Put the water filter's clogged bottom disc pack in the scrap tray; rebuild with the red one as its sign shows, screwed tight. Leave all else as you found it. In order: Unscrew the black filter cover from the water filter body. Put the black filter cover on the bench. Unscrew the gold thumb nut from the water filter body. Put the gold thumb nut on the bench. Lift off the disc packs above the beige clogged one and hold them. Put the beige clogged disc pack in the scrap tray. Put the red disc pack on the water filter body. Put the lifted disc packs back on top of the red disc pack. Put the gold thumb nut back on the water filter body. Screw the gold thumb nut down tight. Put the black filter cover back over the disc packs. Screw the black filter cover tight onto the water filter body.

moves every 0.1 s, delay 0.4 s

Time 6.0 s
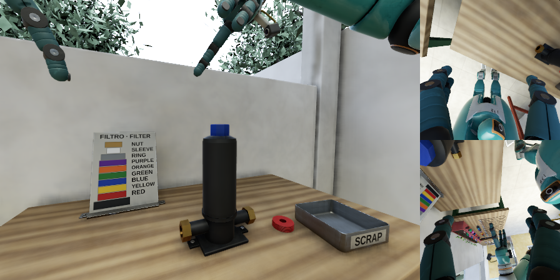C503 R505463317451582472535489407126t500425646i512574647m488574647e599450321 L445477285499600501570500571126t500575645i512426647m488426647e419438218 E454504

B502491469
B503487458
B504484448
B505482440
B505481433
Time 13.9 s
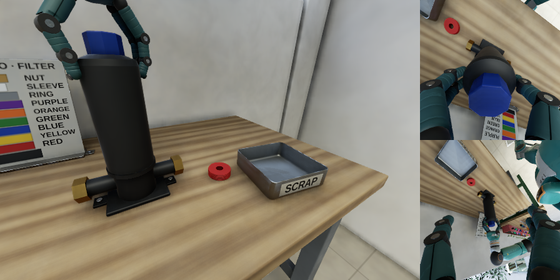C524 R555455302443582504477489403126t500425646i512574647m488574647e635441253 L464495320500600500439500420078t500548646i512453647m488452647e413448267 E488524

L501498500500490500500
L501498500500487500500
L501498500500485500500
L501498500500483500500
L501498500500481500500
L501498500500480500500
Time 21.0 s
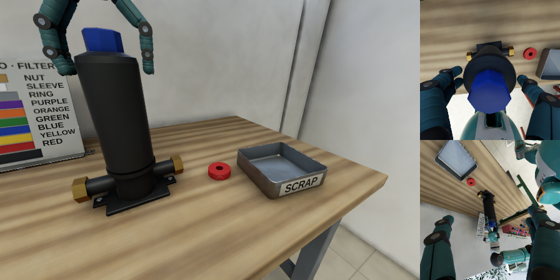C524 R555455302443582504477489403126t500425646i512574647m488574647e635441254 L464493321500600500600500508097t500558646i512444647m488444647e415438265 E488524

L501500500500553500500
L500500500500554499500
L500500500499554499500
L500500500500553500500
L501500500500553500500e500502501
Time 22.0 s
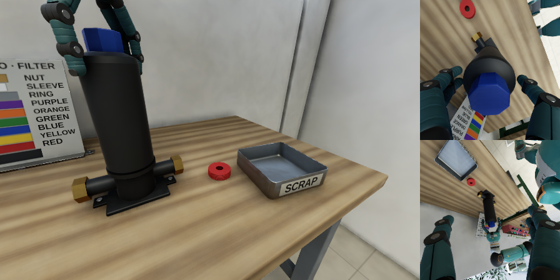C524 R555455302443582504477489403126t500425646i512574647m488574647e635441254 L464493321500600500464500407096t500557646i512444647m488444647e414444266 E488524

Lt500499500i500504500
L500500500500501500500t500498500i500504500m500504500
Lt500497500i500504500m500504500
L500500500500499499500t500497500i500504500m500504500
L500500500500489500500t500502500i500504500m500504500
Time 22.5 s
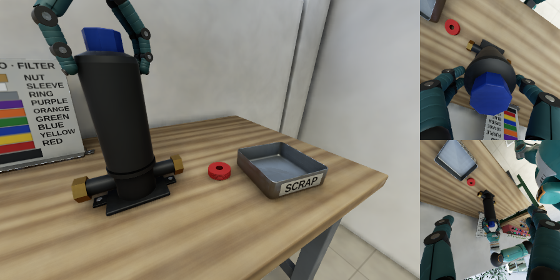C524 R555454302443582504477489403126t500425646i512574647m488574647e635441254 L464493321500600500437500422086t500552646i512450647m488449647e414445267 E488524

L500500500500475500500t500495500
L500499500500461500500t500480499i500514499m500514499
L499499500500451500500t500466495i500523497m500524497
L500499500500447501500t500464493i500527496m500528496e502492498
L500499500500446501500t500464493i500529496m500530496
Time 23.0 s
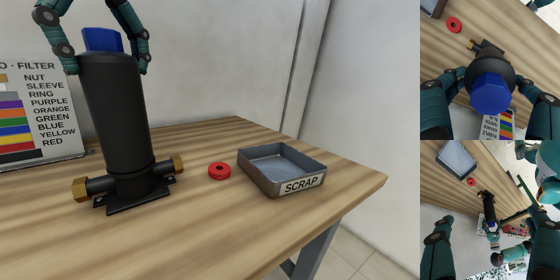C524 R555454302443582504477489403126t500425646i512574647m488574647e635441254 L464493321500600500452500412082t500552646i512453647m488451647e414444267 E488524

L500499500500446500500
L499499499500446500500
L499499499500446500500
L500499498500446501500e502490497
L500499498500446501500
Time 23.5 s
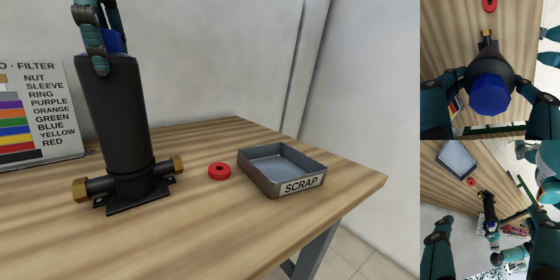C524 R555455302443582504477489403126t500425646i512574647m488574647e635441253 L464493321500600500546500411077t500548645i512454647m488452647e414441266 E488524

L500499498500446500500
L500499497500446500500
L501499497499446501500
L502499497499446501500e504490498
L502499497500447500500
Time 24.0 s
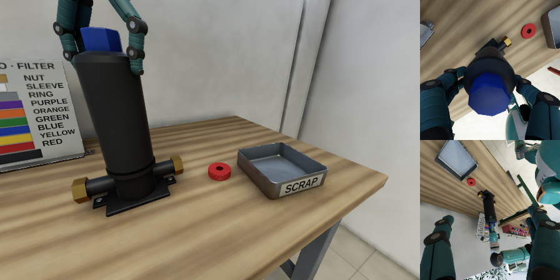C524 R555455302443582504477489403126t500425646i512574647m488574647e635441253 L464493321500600501600500495077t500547645i512453647m488452647e415438265 E488524

L502499497500447500500
L503499497499447501500
L503499497499446501500
L504499497500446500500e506489498
L504499498500446500500e506488497
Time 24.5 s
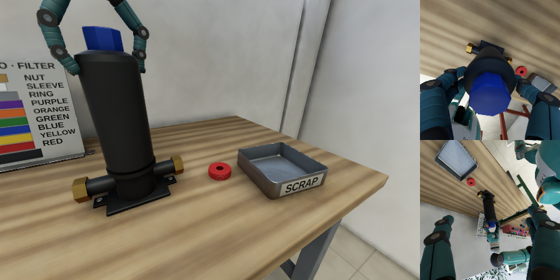C524 R555455302443582504477489403126t500425646i512574647m488574647e635441253 L464493321500600501556499583077t500548645i512454647m488452647e416434264 E488524

L504499498499446500500e507490498
L504499499499447500500e507491499
L504499499500447500500
L504499500500446500500
L504499500500446500500
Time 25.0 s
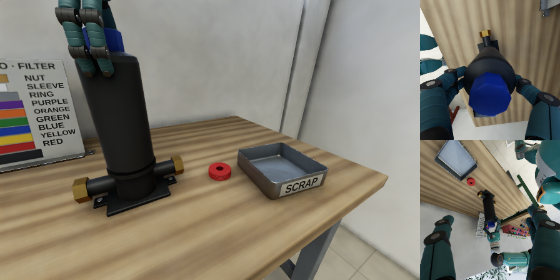C524 R555455302443582504477489403126t500425646i512574647m488574647e635442253 L464493321500600500458500591077t500548645i512454647m488452647e418429262 E488524

L503499500500446500500
L503499501500450500500
L503499501500469500500
L502499501501490500500
hold
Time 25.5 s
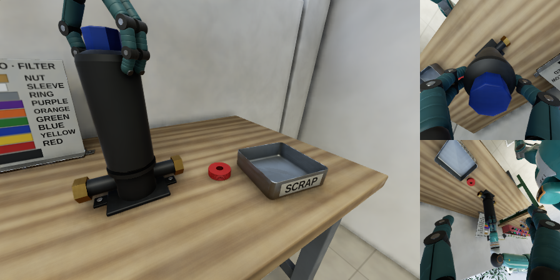C524 R555455302443582504477489403126t500425646i512574647m488574647e635441254 L464493320500600500401500511077t500548645i512454647m488452647e421424261 E488524

hold
L502499501500478500500
L502499501500457500500e510489497
L502499501500457501500
L501499501500467501500
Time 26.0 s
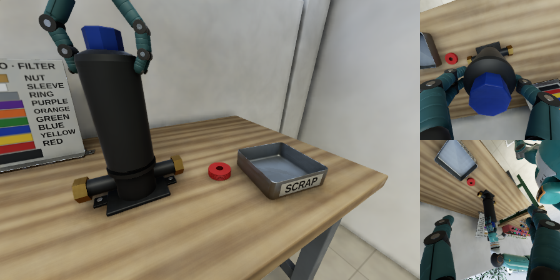C524 R555455302443582504477489403126t500425646i512574647m488574647e635441254 L464493320500600500401500483077t500548645i512454647m488452647e422422260 E488524

L501499501500482500500
hold
hold
hold
L500499501500501501500t500481498i500515499m500515499
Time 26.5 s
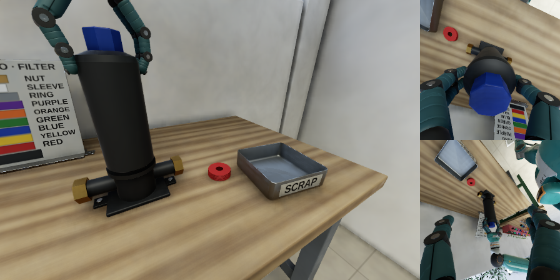C524 R555455302443582504477489403126t500425646i512574647m488574647e635442254 L465493320500600500430500428077t500548645i512454647m488452647e425419259 E488524

L500499501500502501500t500499500i500500501m500500501
Lt500501500i500499500m500499500
L500499500500502500500t500502500i500497500m500497500
L500499500500503500500t500503500i500496500m500496500
L500500500500504500500t500507500i500492500m500492500
L500500500500513500500t500508500m500494500
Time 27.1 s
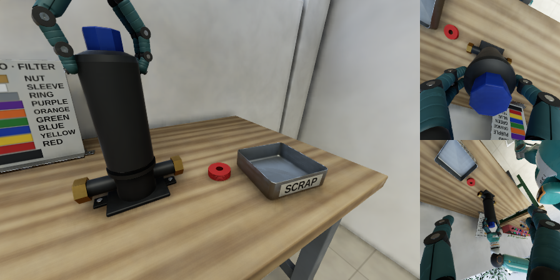C524 R555455302443582504477489403126t500425646i512574647m488574647e635442253 L465493320500600500430500429081t500550645i512452647m488451647e426418259 E488524

L500500500499526500500t500505500
L500501500499539500500
L500501500500548500500
L500500500500553500500
L500500500500553499500
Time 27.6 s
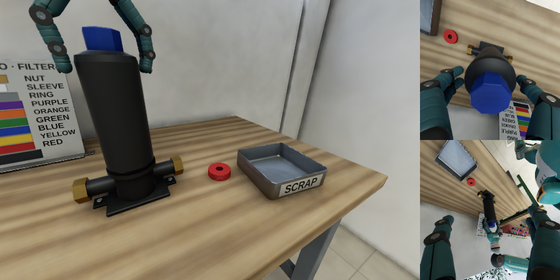C524 R555455302443582504477489403126t500425646i512574647m488574647e635442253 L465493320500600500416500446097t500558645i512445647m488444647e424420260 E488524

L500500500500553499500
L500500500500554500500
L500500500500554500500e497506502
L500500500500553500500
L501500500500553500500
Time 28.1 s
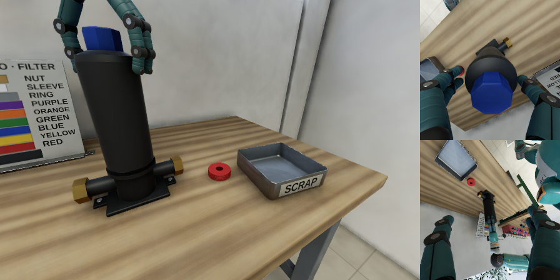C524 R555455302443582504477489403126t500425646i512574647m488574647e635442253 L464493321500600500408500539097t500558645i512444647m488444647e420426261 E488524

L500500500500553500500
L499500500500553499500
L500500500499554499500
L500501500500554500500
L501500500500553500500
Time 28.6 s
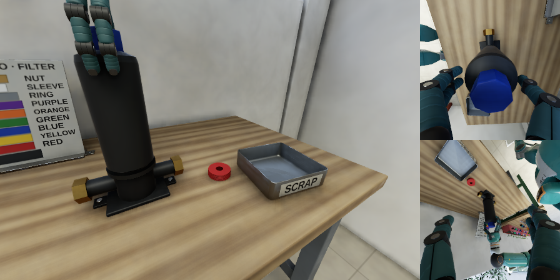C524 R555455302443582504477489403126t500425646i512574647m488574647e635442253 L464493321500600500485500599097t500558645i512444647m488444647e418430263 E488524

L500500500500553500500e498505501
L500500500500553499500
L500500500500554499500
L500500500500553500500
L500500500500553500500
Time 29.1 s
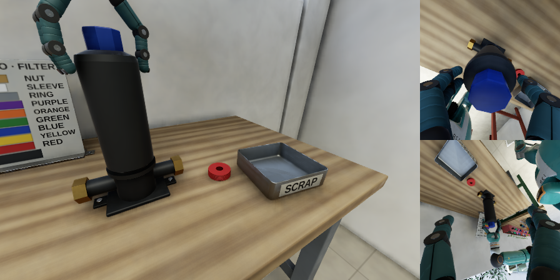C524 R555455302443582504477489403126t500425646i512574647m488574647e635442253 L465493321500600500577500564097t500558645i512444647m488444647e416435264 E488524

L500500500500554500500
L500500500500553499500e499504501
L500500500499553499500
L500500500500553500500
L500501500500554500500
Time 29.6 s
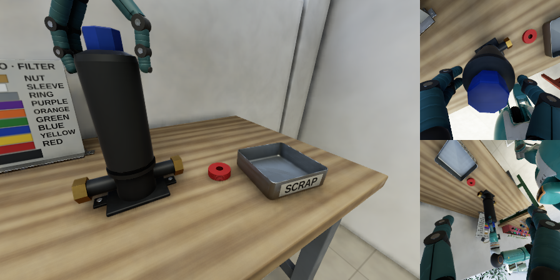C524 R555455302443582504477489403126t500425646i512574647m488574647e635442253 L464493321500600500595500468097t500558645i512444647m488444647e415439265 E488524

L500500500500554500500
L500500500500553499500
L500500500500553499500
L500500500500552500500t500492500i500503499m500503499e500502501
L500500500500543500500t500491500i500504499m500504499
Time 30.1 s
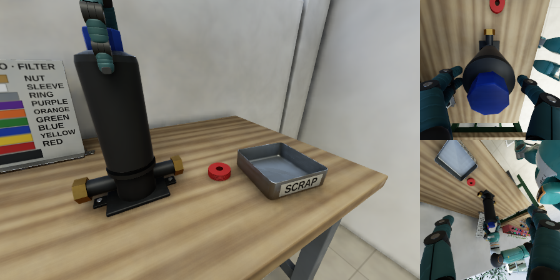C524 R555455302443582504477489403126t500425646i512574647m488574647e635442253 L464493321500600500523500403097t500558645i512444647m488444647e414442266 E488524

L500500500500530500500t500493500i500504500m500504500
L500500500500517500500t500498500i500506500m500506500
Lt500504500i500506500m500506500
L500500501500502500500i500505500m500505500
Lt500502500i500501500m500501500
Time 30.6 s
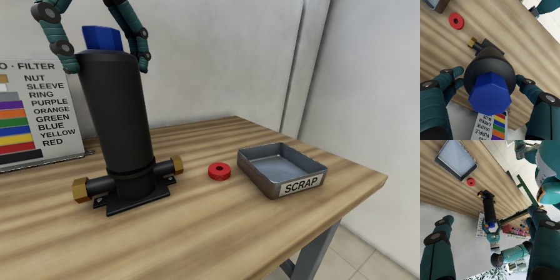C524 R555455302443582504477489403126t500425646i512574647m488574647e635442253 L464493321500600500442500418087t500551645i512448646m488447646e414444266 E488524

L500500500500501500500t500486500i500510500m500510500
L500500499500500500500t500472498i500520499m500520499
L500500499500489500500t500463494i500528497m500528497
L500500500500475500500
L500499500500461500500t500464493i500530495m500530495
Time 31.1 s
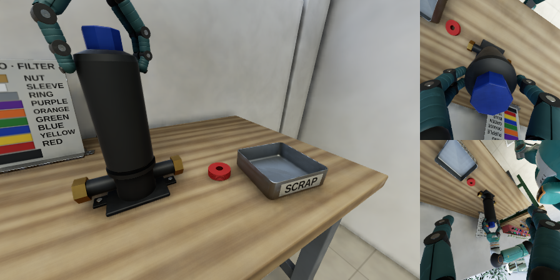C524 R555455302443582504477489403126t500425646i512574647m488574647e635442253 L464493321500600500437500423082t500552646i512453646m488452646e414445266 E488524

L500499499500451500500
L500499499500446501500e502492499
L500499499499446501500m500531495
L500499499500446500500
L500499499500446500500
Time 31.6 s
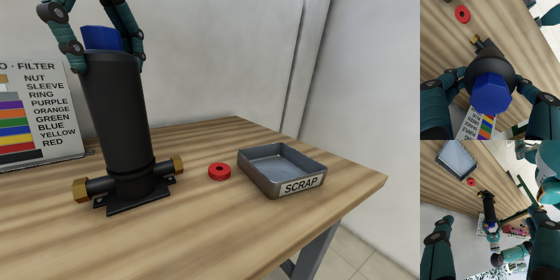C524 R555455302443582504477489403126t500425646i512574647m488574647e635441253 L464493321500600501487501401078t500549645i512454646m488453646e414444266 E488524

L501499498500446500500
L501499498500446500500e502491498
L501499498499446500500
L501499498499446500500
L502499498500446500500
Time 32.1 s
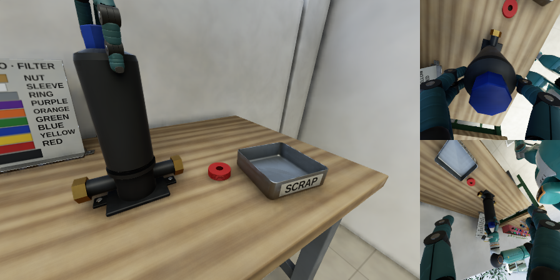C524 R555455302443582504477489403126t500425646i512574647m488574647e635441253 L464492321500600501578501438078t500549645i512454646m488453646e415440265 E488524

L502499498500446501500
L502499498500447501500e504489498
L503499498500447500500
L503498498500446500500
L503498498500446501500
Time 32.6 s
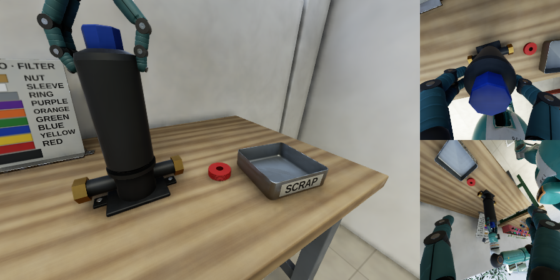C524 R555455302443582504477489403126t500425646i512574647m488574647e635442253 L464492321500600500594500535078t500549645i512454646m488453646e416437264 E488524

L503498498500447501500
L503498499500446500500
L503498499500446500500e506489498
L503498499500446500500
L503498500500447500500
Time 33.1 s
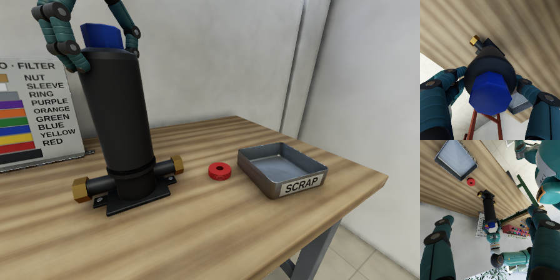C524 R555455302443582504477489403126t500425646i512574647m488574647e635441253 L464492321500600501518500598078t500549645i512454647m488453646e417432263 E488524

L503498500500447500500
L503498500500446500500
L502498500500446500500e509488497
L502498500500446500500
L502498500500450500500
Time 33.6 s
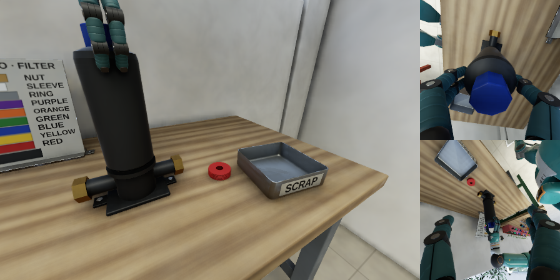C524 R555454302443582504477489403126t500425646i512574647m488574647e635441254 L464492320500600500426500567078t500549645i512454647m488453646e419427262 E488524

L502498500500469500500
L501498500500489500500
hold
hold
L501498500500478501500
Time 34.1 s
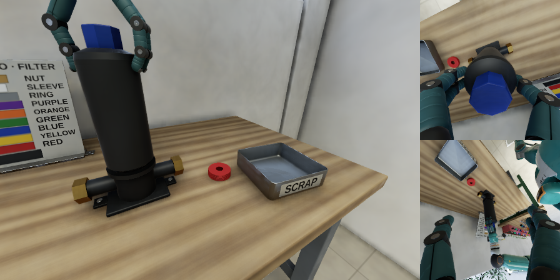C524 R555455302443582504477489403126t500425646i512574647m488574647e635442253 L464492320500600500401500485078t500549645i512454646m488454646e422422260 E488524

L501498500500456501500
L501498500501457501500
L501497500500468501500
L501496500500482500500
L500494500
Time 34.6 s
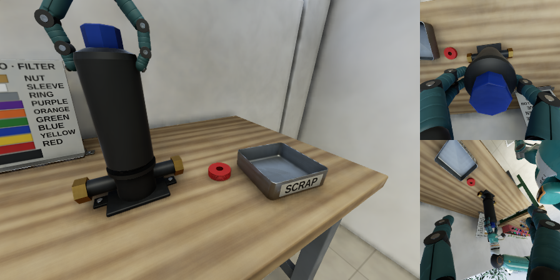C524 R555455302443582504477489403126t500425646i512574647m488574647e635442253 L464492320500600500412500452078t500549645i512454646m488453646e424420260 E488524

hold
hold
Lt500481499i500516499m500516499
L501494499500501500500t500499500i500500501m500500501
Lt500501500i500498500m500499500
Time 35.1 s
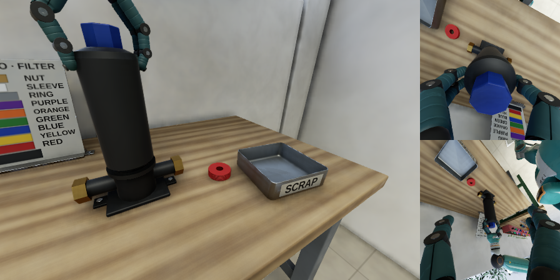C524 R555455302443582504477489403126t500425646i512574647m488574647e635442253 L465492320500600500431500428078t500549645i512454647m488453646e425419259 E488524

L500495500499502500500t500502500i500498500m500498500
Lt500503500i500497500m500497500
L500503500499503501500t500506500i500493500m500493500
L500503500500513501500t500508500i500492500m500492500
L500502499500524500500t500505500m500494500
L499501499500536500500t500501500
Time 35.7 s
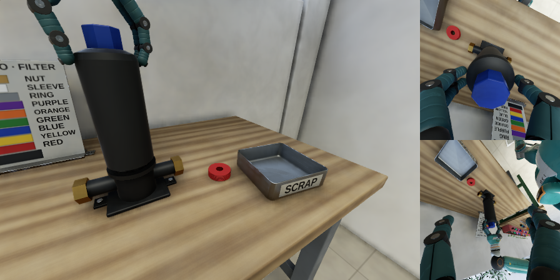C524 R555455302443582504477489403126t500425646i512574647m488574647e635442254 L465490321501600500429501429084t500553645i512451647m488450647e425419259 E488524

L499501499500546500500
L500500500500549500500e495507503
L500500500499550500500m500500499
L501500500499551499500
L500501500500551499500
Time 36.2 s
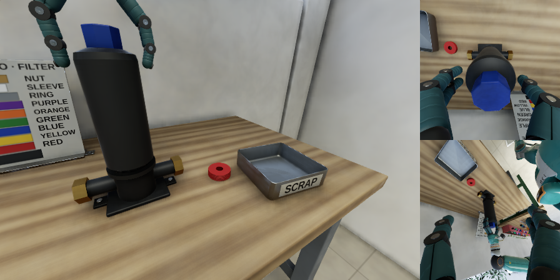C524 R555455302443582504477489403126t500425646i512574647m488574647e635442253 L465491320500600500403500476097t500558645i512444647m488443647e423422260 E488524

L500501500500550500500
L500500500500550500500
L501500500500550499500
L500500500500550499500e496506501
L500501500500550500500
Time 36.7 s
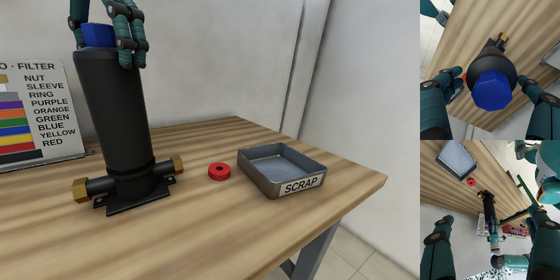C524 R555455302443582504477489403126t500425646i512574647m488574647e635442254 L465491320500600500425500566097t500558645i512443647m488443646e420427262 E488524

L500500500500551500500
L500501500500551500500
L500501500500550499500
L500500499500550499500
L500500500500551500500
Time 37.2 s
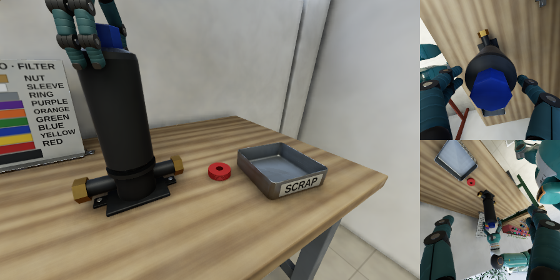C524 R555455302443582504477489403126t500425646i512574647m488574647e635442253 L465491320500600500511500599097t500558645i512443647m488443646e418431263 E488524

L500500500500551500500e499504501
L501501500500550499500
L500500500500550499500
L500501500500550500500
L500501500500550500500
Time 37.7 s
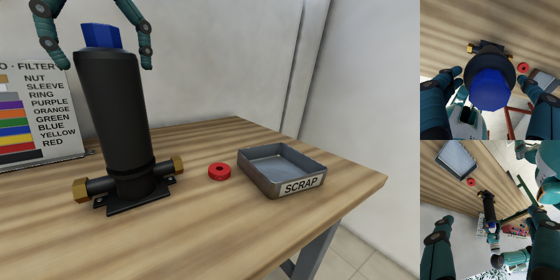C524 R555455302443582504477489403126t500425646i512574647m488574647e635442254 L465492320500600500588500548097t500558645i512443647m488443646e416435264 E488524

L500501500500549500500t500496500i500503499m500505500
L500500500500540500500t500495500i500504499m500506500
L500500500500529500500i500504500m500506501
L500500500500516500500t500497500i500506500m500506500
L500501500500506500500i500506500m500506500
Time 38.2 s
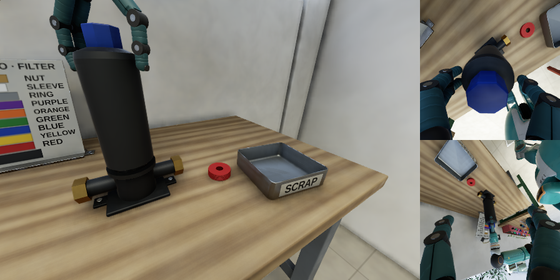C524 R555455302443582504477489403126t500425646i512574647m488574647e635442253 L465492321500600500590500456096t500557645i512444647m488444646e415440265 E488524

Lt500498500m500501500
L501500499500501499500t500497500i500499500m500499500
L502499499500502499500t500496500i500499500
L501500500500500500500t500496500
L501500500500488500500t500497500e502495500
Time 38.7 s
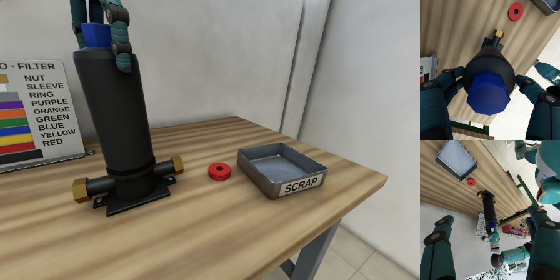C524 R555455302443582504477489403126t500425646i512574647m488574647e635442253 L464492321500600500574501433085t500552645i512450646m488450646e415441265 E488524

L500500500500475500500t500497500
L500499500500461500500
L500499500500451501500t500496501i500506501m500506501
L499499500500447501500t500483499i500517500m500517500
L500500499500446500500t500470495i500527498m500527498
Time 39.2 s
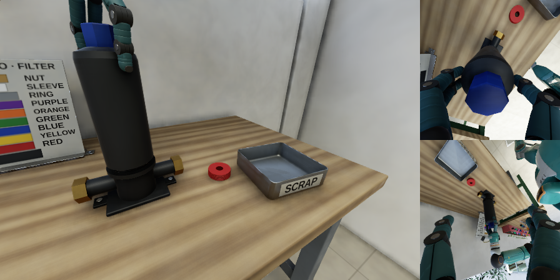C524 R555455302443582504477489403126t500425646i512574647m488574647e635441253 L465492321500600500585500447083t500548645i512448646m488448646e415439265 E488524

L500500499500446500500t500465492i500529497m500528497e502490497
L500500499500446500500t500464492i500529497m500528497
L500500499500446501500
L500499498499446501500
L500500498500446500500
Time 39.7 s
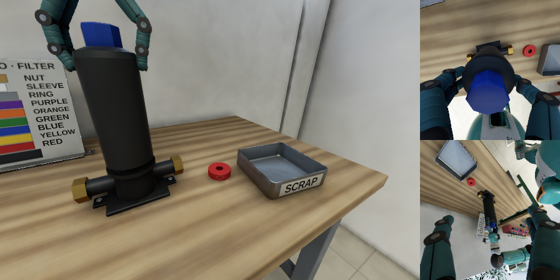C524 R555455302443582504477489403126t500425646i512574647m488574647e635441253 L465492321500600500591500541078t500547646i512451646m488452646e416436264 E488524

L501500498500446500500
L501499497499446500500e505489497
L501500497499446501500
L502500497500447501500
L502500497500447500500
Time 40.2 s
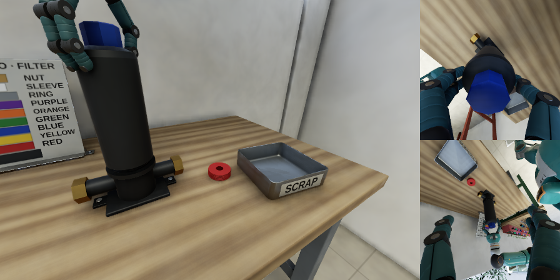C524 R555455302443582504477489403126t500425646i512574647m488574647e635441253 L464492321500600501512499599078t500547645i512452647m488452647e417432263 E488524

L502499497500446500500
L502499497500446500500
L502500497500447500500
L502500498500446501500e509488497
L501500500500446500500
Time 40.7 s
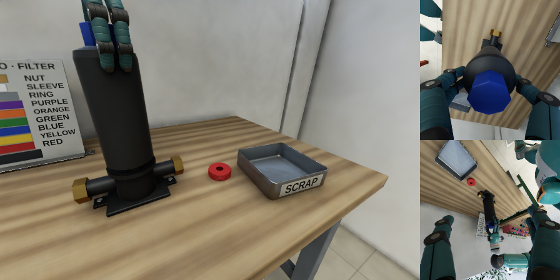C524 R555455302443582504477489403126t500425646i512574647m488574647e635442253 L464492321500600500421500561078t500548645i512452647m488453647e420427261 E488524

L501500501500448500500
L500500500500458500500
L500499500500470500500
L500498500500484499500
L500497500
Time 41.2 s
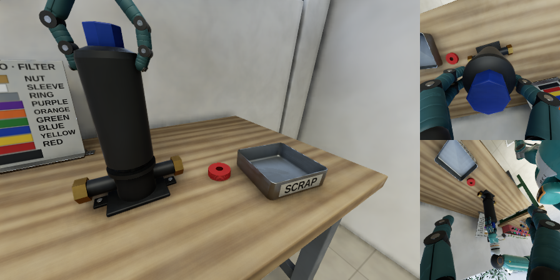C524 R555455302443582504477489403126t500425646i512574647m488574647e635442253 L465492321499600500406500465078t500547645i512452647m488453647e423421260 E488524

L500496500500499500500
L500496500
hold
hold
L500499500
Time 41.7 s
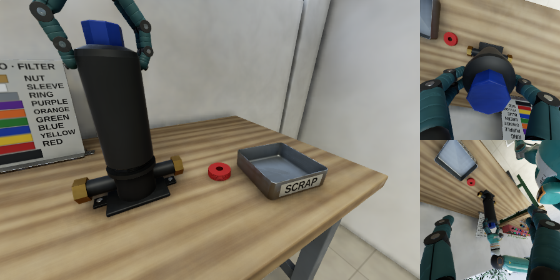C524 R555455302443582504477489403126t500425646i512574647m488574647e635442253 L465491320500600500420500440078t500547645i512452647m488453647e424419259 E488524

hold
L500498500t500465493i500526497m500525497
L500492500500501500500t500468494i500524497m500523498
L500483500500502500500t500470495i500523498m500521498
L500470500500507500500t500471495i500522498
L500459500500512500500i500521498m500520498
L501451500500515500500t500472496
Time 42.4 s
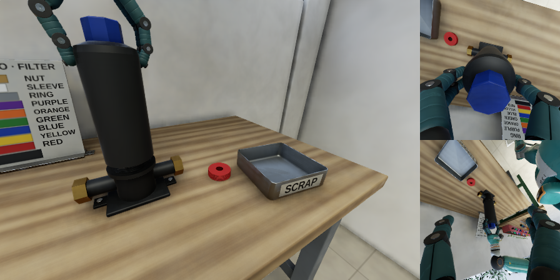C524 R555455302443582504477489403126t500425646i512574647m488574647e635442253 L465489320500600500420500441078t500547645i512452647m488452647e424419259 E488524

L501448500500517500500t500473496i500520498m500519498
L500448500500517500500
L499451500500517500500
L495460500500515500500
L488472499500513500500
